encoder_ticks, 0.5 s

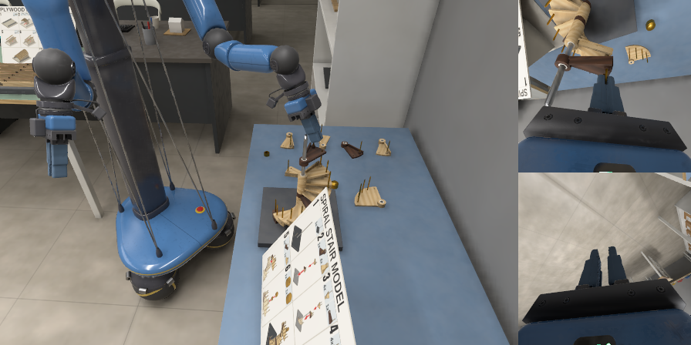R joints 26 -2 133 -17 -105 60, 396 -441 1059, 25 -43 -87, 96 -1 28, 16. L joints -12 32 73 -7 -75 15, 720 111 995, 50 2 -86, -5 100 0, 3. Torso joints 771. Base. Camera 1129 -614 1544, -50 59 -64, 77 64 -2
2349,2029,3560,1860,855,2731,16,1915,2409,2874,1963,1194,2218,3,771,0,0,2048

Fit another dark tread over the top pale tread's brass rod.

2349,2029,3560,1860,855,2731,16,1915,2401,2810,1961,1271,2222,0,771,0,0,2048
